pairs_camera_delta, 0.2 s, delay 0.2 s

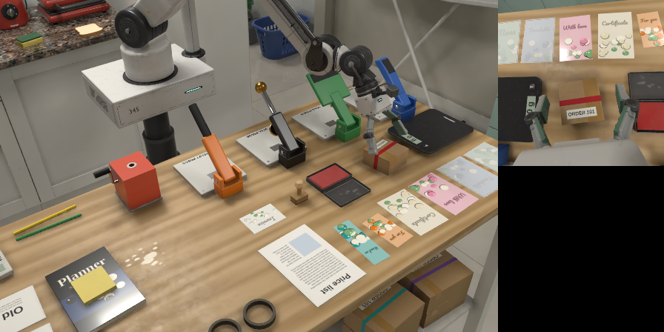R 392 -62 1414, 40 90 17, -74 43 -52, 118. Base. Camera 882, -5 -80 -59

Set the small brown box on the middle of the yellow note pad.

position x=+1 y=+5 z=+3 rotation rx=+0.1 ry=-0.3 rz=+0.4 | base forward=+0 left=+0 turn_left=+0.0
